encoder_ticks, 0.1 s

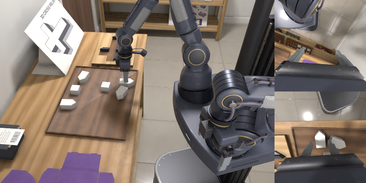R joints 19 17 -7 123 -29 35 14, 334 -350 68, 0 0 -100, 27 96 0, 51. L joints -34 -26 -17 120 -27 92 20, 230 279 296, 0 0 -100, 0 100 0, 110. Torso joints 463. Base. Camera 534 646 930, -18 -70 -69, -97 26 -1
2263,2243,1972,3442,1719,2448,2202,51,1660,1749,1852,3416,1746,3094,2273,110,463,0,0,2048

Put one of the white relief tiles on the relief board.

2269,2249,1971,3443,1719,2438,2199,51,1660,1749,1851,3417,1746,3093,2272,110,463,0,0,2048
